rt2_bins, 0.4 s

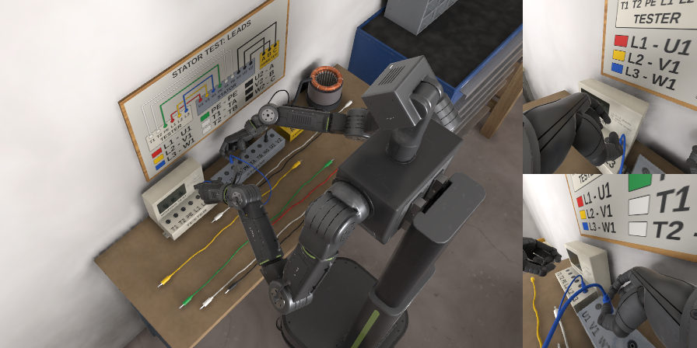R 543 100 959, -36 62 -69, 87 49 0, 2, tips 16 28 91, 17 48 92, 6 38 53, -8 36 47, -19 35 43. L 513 224 997, 60 -40 -69, -56 -83 0, 9, tips 15 -24 90, 15 -54 92, 5 -37 60, -8 -34 53, -19 -34 48. Base. Camera -180 704 2383, 37 -38 -85, -72 -70 1

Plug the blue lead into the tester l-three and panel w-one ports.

0 128 129 119 128 128 128 255 128 128 128 128 128 128 128 128 128 128 128 128 128 128 128 76 107 113 129 128 89 227 128 128 128 128 128 128 128 128 129 128 128 129 128 128 129 128 128 128
